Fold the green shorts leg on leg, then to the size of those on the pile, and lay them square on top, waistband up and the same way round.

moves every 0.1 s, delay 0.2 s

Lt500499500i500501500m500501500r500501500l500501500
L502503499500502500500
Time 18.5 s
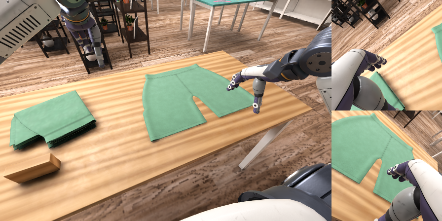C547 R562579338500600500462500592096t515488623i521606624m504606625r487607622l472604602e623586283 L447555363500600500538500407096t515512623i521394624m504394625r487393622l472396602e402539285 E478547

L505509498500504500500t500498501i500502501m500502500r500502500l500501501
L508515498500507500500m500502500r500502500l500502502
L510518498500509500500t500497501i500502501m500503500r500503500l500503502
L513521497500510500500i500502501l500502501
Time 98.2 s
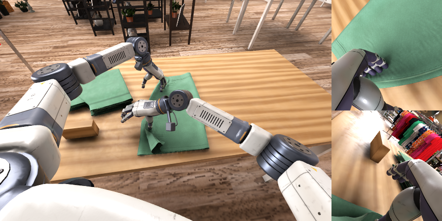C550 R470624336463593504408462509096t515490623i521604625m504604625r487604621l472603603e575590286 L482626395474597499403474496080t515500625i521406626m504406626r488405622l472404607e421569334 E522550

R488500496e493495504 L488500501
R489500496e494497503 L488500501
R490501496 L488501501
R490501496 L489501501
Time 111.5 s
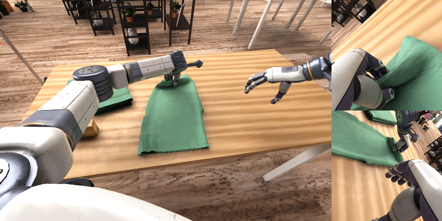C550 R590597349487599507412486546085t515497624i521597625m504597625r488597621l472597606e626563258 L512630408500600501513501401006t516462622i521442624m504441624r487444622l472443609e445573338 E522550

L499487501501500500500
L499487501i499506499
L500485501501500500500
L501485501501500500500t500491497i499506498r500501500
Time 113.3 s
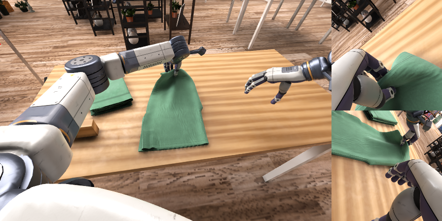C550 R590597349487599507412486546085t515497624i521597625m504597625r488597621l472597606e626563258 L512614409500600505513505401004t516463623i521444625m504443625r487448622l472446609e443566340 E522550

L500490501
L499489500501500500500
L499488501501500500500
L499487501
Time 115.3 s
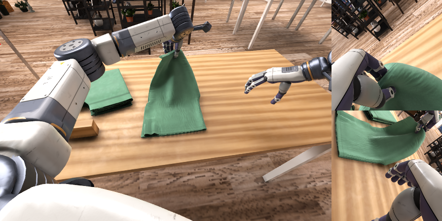C550 R590597349487599507412486546085t515497624i521597625m504597625r488597621l472597606e626563258 L511589411498599514513514402004t516463623i521444625m504443625r487448622l472446609e442555341 E522550

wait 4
Ll500501500
hold
L500499498
L501499494501500500500
L502500490502500500500
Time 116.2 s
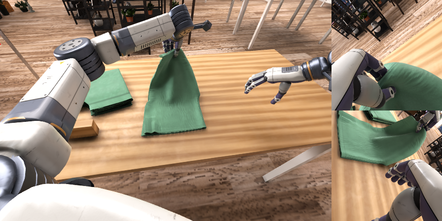C550 R590597349487599507412486546085t515497624i521597625m504597625r488597621l472597606e626563258 L511588411498599514513514402004t516462624i521444625m504443625r487448622l472447609e442555341 E522550

L503500486503500500500
L503500484503499501500
L503501482503499501500
L504502480503499501500e497498500
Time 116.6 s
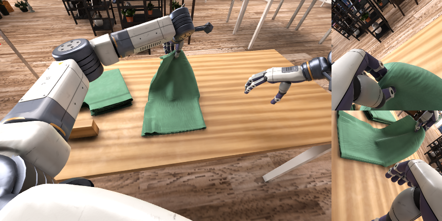C550 R590597349487599507412486546085t515497624i521597625m504597625r488597621l472597606e626563258 L512588408498599516513516402004t516462624i521444625m504443625r487448622l472447609e440555340 E522550

Re501496499 L504502479503499500500
L505501477504500500500
L505502477504500501500
L505504476504499501500
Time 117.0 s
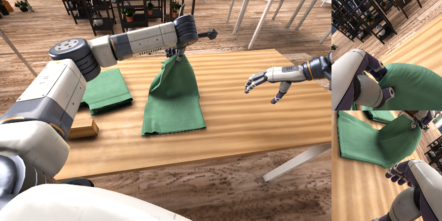C550 R590597349487599507412486546085t515497624i521597625m504597625r488597621l472597606e626561258 L514589399497598522514522403004t516462624i521444625m504443625r487448622l472447609e438555340 E522550

L506505477503499501500
L506506477503500501500
L505507478503500501500
L504508478503499500500
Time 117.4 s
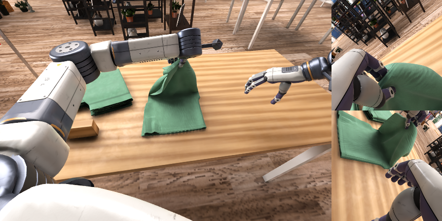C550 R590597349487599507412486546085t515497624i521597625m504597625r488597621l472597606e626562258 L516590390496596527515527405004t516462624i521444625m504443625r487448622l472447609e439557340 E522550

L504508480502499500500
L504508482502500501500
L504508484502500501500
L503507485502499501500
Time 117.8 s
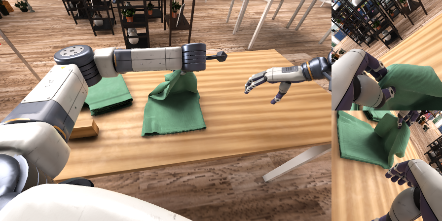C550 R590597349487599507412486546085t515497624i521597625m504597625r488597621l472597606e626562258 L517594381496595531515531406004t516462624i521443625m504443625r487448622l472447609e440560340 E522550

L502506488502499500500
L502504491
L501503495
hold
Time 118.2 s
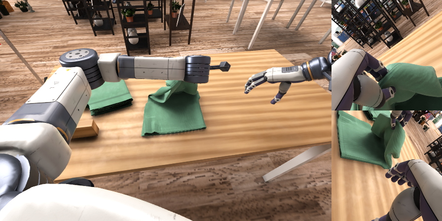C550 R590597349487599507412486546085t515497624i521597625m504597625r488597621l472597606e626562258 L518596376494594533516534407004t516462624i521443625m504443625r487448622l472447609e441562340 E522550

hold
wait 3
L501497496501500500500
L502495493
R500500500 L503493489502500500500
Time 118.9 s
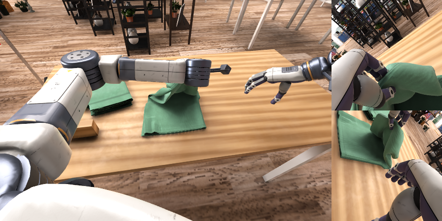C550 R590597349487599507412486546085t515497624i521597625m504597625r488597621l472597606e626562258 L519597375495594534516534407004t516462624i521443625m504443625r487448622l472447609e442562340 E522550

L502493488502500501500
L502493487502500501500e506495501
L503494486502500501500e507495501
L504495484502500500500e507496501
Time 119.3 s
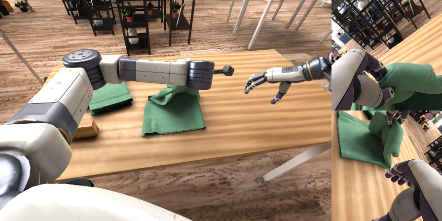C550 R590597349487599507412486546085t515497624i521597625m504597625r488597621l472597606e626562258 L519595371494593536516536408004t516462624i521443625m504443625r487448622l472447609e443562340 E522550

L504497483502499500500e508497501
L503498482503499501500e511492501
L503500482503500501500e510478502
L503504482503500501500e512470502
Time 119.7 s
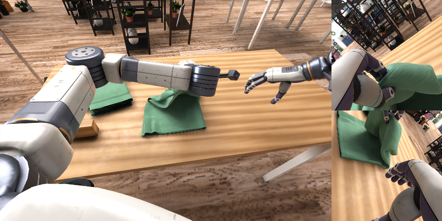C550 R590597349487599507412486546085t515497624i521597625m504597625r488597621l472597606e626562258 L521593365494592539516540410004t516462623i521443625m504443625r487448622l472447609e447559341 E522550

Re500500500 L503507482e515471500
L504511481502500501500e519478499
L504514481503500501500e519481499
L503517482503500500500e523483497
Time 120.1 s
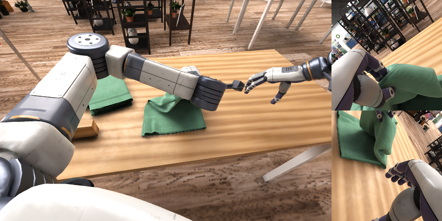C550 R590597349487599507412486546085t515497624i521597625m504597625r488597621l472597606e626562258 L522594358493590542516543411004t516462623i521443625m504443625r487448622l472447609e451551341 E522550

L503517483503500500500e522486497
L503517484502500501500e523489496
L502516485502500501500e524492495
L502515486e522493495
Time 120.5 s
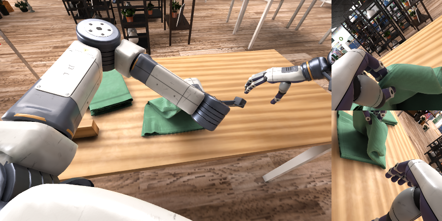C550 R590597349487599507412486546085t515497624i521597625m504597625r488597621l472597606e626562258 L523601351492588546515547413004t516462623i521443625m504443625r487448622l472447609e460544340 E522550

L502515487502500500500e521496495
L502516488e520499495
L502515489501500501500e519501495
L502514491501500501500e519502494
